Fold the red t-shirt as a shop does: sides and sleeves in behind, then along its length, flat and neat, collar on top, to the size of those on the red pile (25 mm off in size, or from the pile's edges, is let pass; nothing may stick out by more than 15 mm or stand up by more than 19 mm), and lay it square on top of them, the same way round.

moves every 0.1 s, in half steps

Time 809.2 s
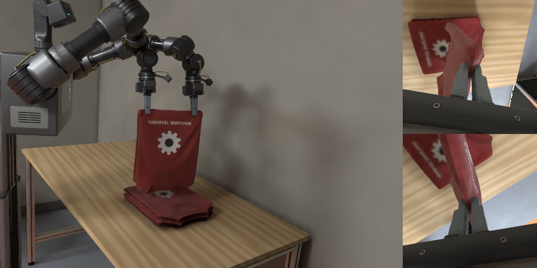C513 R456564596509599487535484408007e442474547 L503564615512598483538480410008e434493650

R539498464486486492500e486488504 L536500483485484494500
R540498463487486495500 L537498481485484494500
R543500462486486497500 L538500480486484492500
R543500462487486495500 L536500479486484492500
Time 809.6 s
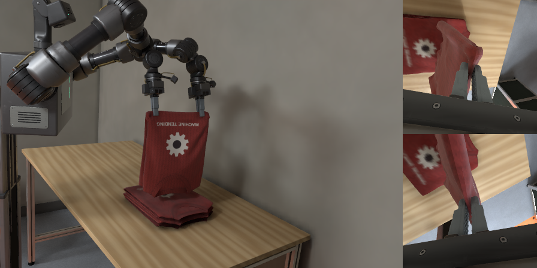C513 R465564589514597479543474414007e440472547 L510564611518595475547469417008e436498649

R540500463487486495500 L535498478485484494500
R538498463487486495500 L533498477485484494500
R538500463485486494500 L532498474486486492500
R540500463485486494500 L532500474489490492500
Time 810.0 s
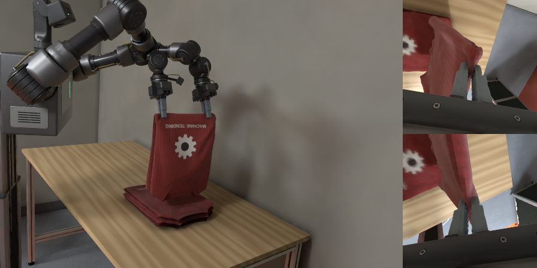C513 R474564581520594471551465421007e440472547 L517564605525591467554459427008e438503647

R539500464487486495500 L532500474489494492500
R539500464488488493500 L531502471489496492500
R540500463486490492500 L530502469490498493500
R539502462487494491500 L529502468490500493500
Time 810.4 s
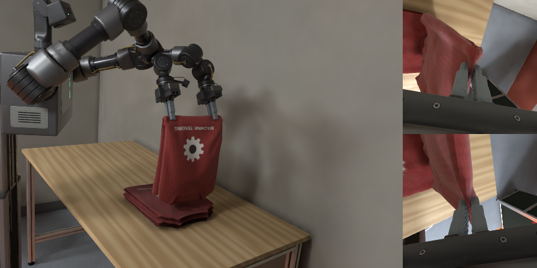C513 R483564573527590465555456429007e440472548 L524564599530587461553451431008e439507643

R535504460487498491500 L527504467490500490500
R533506456485500490500e500504509 L527506467490500490500
R532506458486500488500 L525506466490500493500
R533508456486500488500 L524506463489500492500
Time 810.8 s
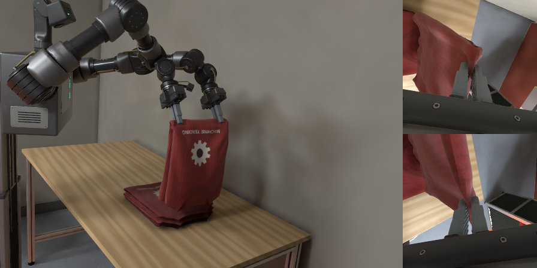C513 R490565564534584456551445434007e441473549 L529566592535582455550443435008e441512637

R529508454487500491500 L524506463489500492500
R527508458489500492500 L521506466490500493500
R522506467490500493500 L517504473494498494500e501518478
R515504476492500494500 L513504480496498495500e500512487
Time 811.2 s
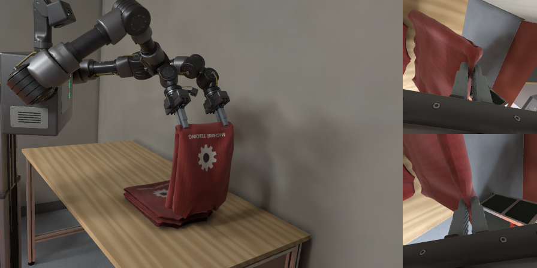C513 R496567556538578450548437438007e443476549 L534567585539578450548437439008e441517632

R508502486 L508500486496500495500e500508496
R503500495 Le500502504
R501498498498500499500
hold
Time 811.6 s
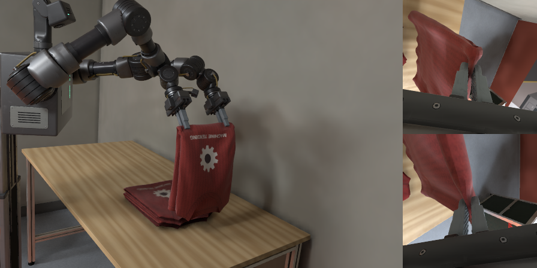C513 R497567555539577449547436439007e444476548 L534567584540576449547435440008e441518632

L500500500
hold
hold
hold
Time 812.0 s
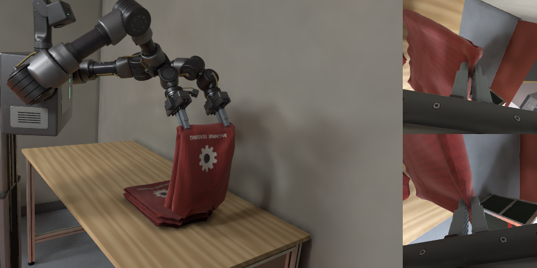C513 R497567555539577449547436439007e444476549 L534567584540576449547435440008e441518632

hold
hold
hold
hold
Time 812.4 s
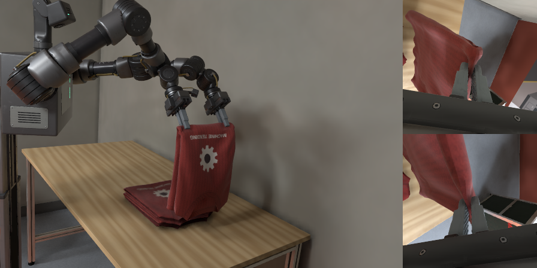C513 R497567555539577449547436439007e444476549 L534567584540576449547435440008e441518632

hold
hold
hold
hold
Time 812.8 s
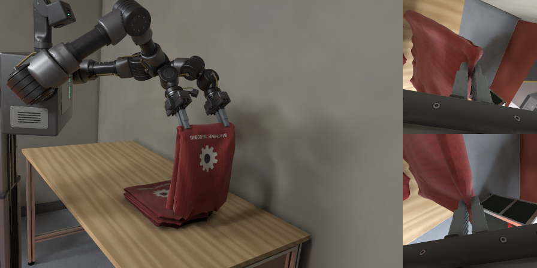C513 R497567555539577449547436439007e444476549 L534567584540576449547435440008e441518632

hold
hold
hold
hold
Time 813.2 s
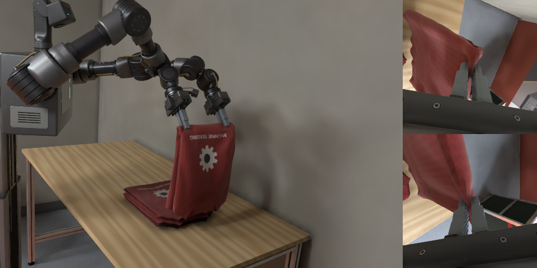C513 R497567555539577449547436439007e444476549 L534567584540576449547435440008e441518632

hold
hold
hold
hold
R498504499498498499500 L500504500
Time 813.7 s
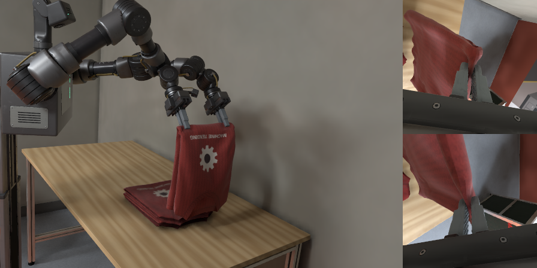C513 R497567555539577449547436439007e444476549 L534567584540576449547435440008e441518632

R498510499 L500510500
R498518499 L501516498
R498524499 L501522498499500502500
R500530500 L501532498
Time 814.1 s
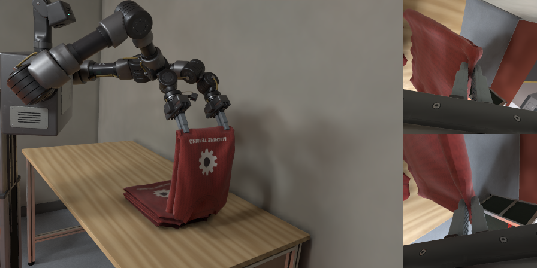C513 R496572554539576449547436440007e445478549 L534572584539577449547436440008e442521632

R501534498501500498500 L501536498
R500538500 L500538500
R497538501 L501536503
R495538504 L497538505
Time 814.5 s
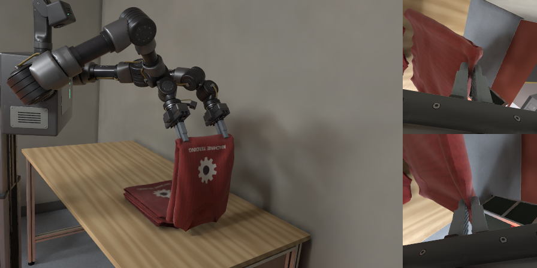C513 R496580554540577450547436439007e449483550 L535580584539577449547436440008e442525632

R494538508 L494538508502500501500
R489532512 L491532513
R487524516 L487526516
R481516522502500501500e496508520 L483518523502500501500
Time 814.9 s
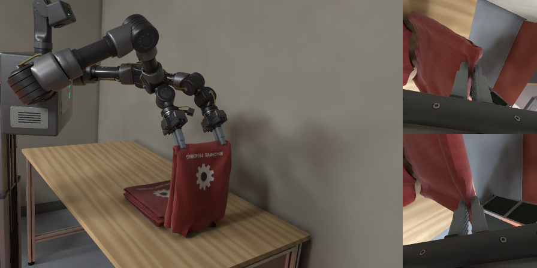C513 R494587557540577450547436439007e451488553 L533587586539577450548437439008e443528639

R478512529 L478512529
R474508531504500502500 L474508531504500502500
R474510531 L473508533
R474508531503500504500 L474506531504500502500
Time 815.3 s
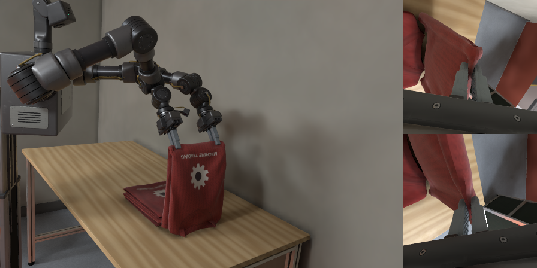C513 R489589564538578451548438438007e449489557 L527589593538579452548438438008e443526651

R475508530 L475508530503500504500
R477508531504500502500 L477508531503500504500e493486542
R477508531504500502500 L475508530
R475506530503500504500 L475506530504500502500
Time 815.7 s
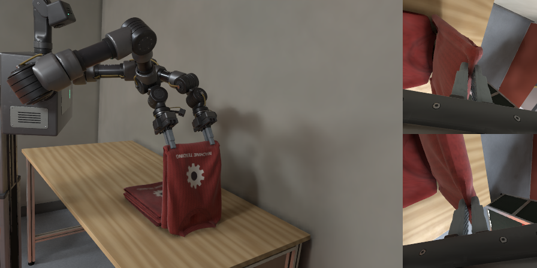C513 R484591570537580453549440437007e448491561 L522591600536580453550441437008e442524661

R475506530 L477506531503500504500
R478508529504500502500 L478508529503500504500
R479512527 L479512527504502502500
R478514524504500502500 L479512527504500502500
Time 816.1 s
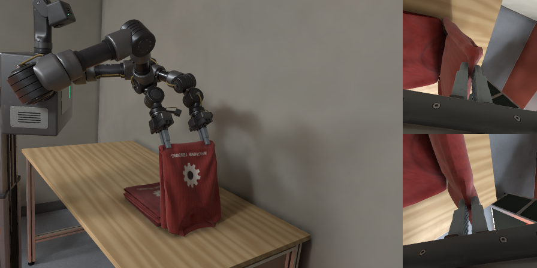C513 R479593576536582455550443435007e447492565 L518593606535582455550443435008e440523668

R478514524 L479514527
R480516525501498503500 L480516525503500504500
R480518525501498503500 L480518525
R480520525504500502500 L481520524504500502500
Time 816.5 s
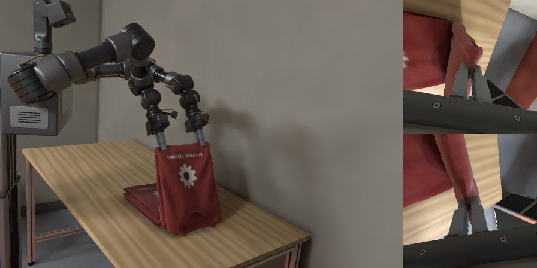C513 R475597582534583456551444435007e446495568 L513597611534584456552445434008e439524674

R481522524504500502500e492512519 L481522524
R483522523504500502500e494516520 L481524524504500502500
R483524523e504526514 L482524525
R481526524504500502500e513538509 L483526523503500504500
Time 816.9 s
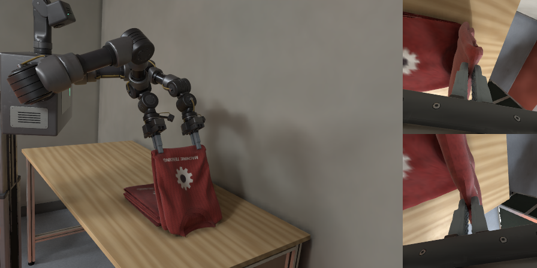C513 R471602587533584458552446433007e445499572 L509602616533585458552447433008e437526679

R481528522 L483530523
R485530519501500503500 L484532521504500502500
R484532521503500504500 L482530520
R483528518 L483526518502500501500
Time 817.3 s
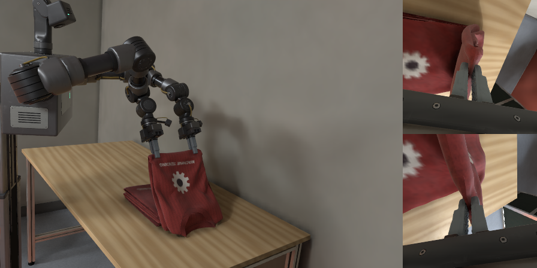C513 R468608591531586460553449432007e446506575 L506608621531586460553449432008e436529683

R486522513 L487524516501500503500
R493516510502500501500 L493518510
R494512506 L496512507502500501500
hold
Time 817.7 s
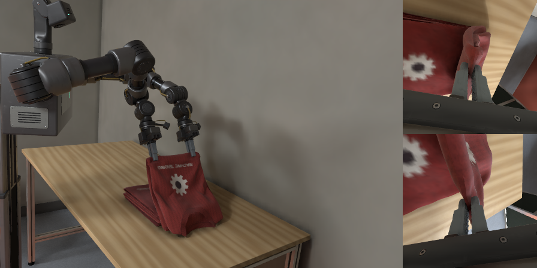C513 R466612593531586460553450432007e446509577 L504612623530587461553450432008e435531685

L498500499
hold
hold
R500500500
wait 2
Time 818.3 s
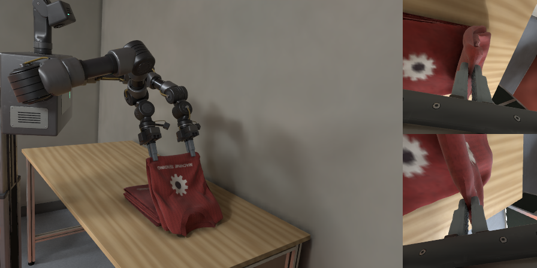C513 R466612593531586460553450432007e446509577 L504612623530587461553450432008e435531685

hold
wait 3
R499500497 L501500498
L500500496 B500500502
R500498496 L501500494500502500500 B500500505
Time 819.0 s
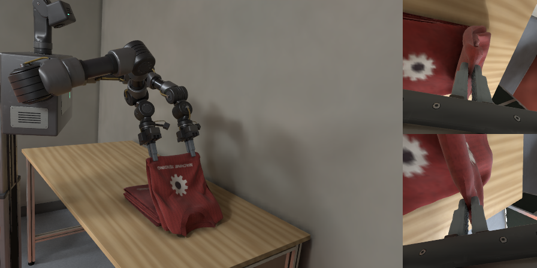C513 R466612593531586461553450432007e446509577 L504612623530587461554450432008e435531684

R501498494 L501498494 B500500508
R499498493500502500500 L502498492500502500500 B500500511
R500500491500504500500 L503498486500502500500 B500500513
R501500485500504500500 L504500480500504500500 B500500514
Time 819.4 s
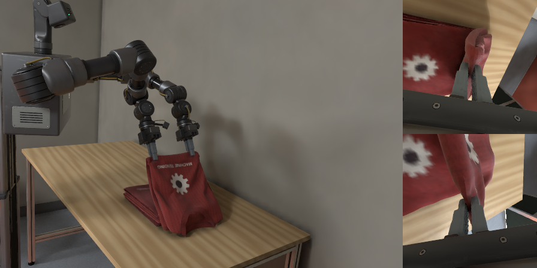C513 R466612596532587461554450433007e447509579 L503612626531587461555450433008e433531685

R502500479500504500500 L507500474500504500500 B500500516
R503500474500506500500 L510500469500506500500 B500500518
R503500474500506500500 L510500464500506500500 B500500519
R503498472500506500500 L511500463500506500500 B500500520
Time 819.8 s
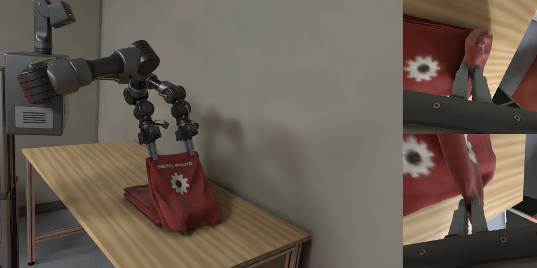C513 R466612597532587462555450433007e450509581 L503612627531587461555450433008e430532684

R504498468500508500500 L511498458500508500500 B500500522
R505498466500508500500 L510498456500508500500 B500500523
R503500465498508499500 L513500455501508498500 B500500523
R505500462498508499500 L515500451501508498500 B500500523
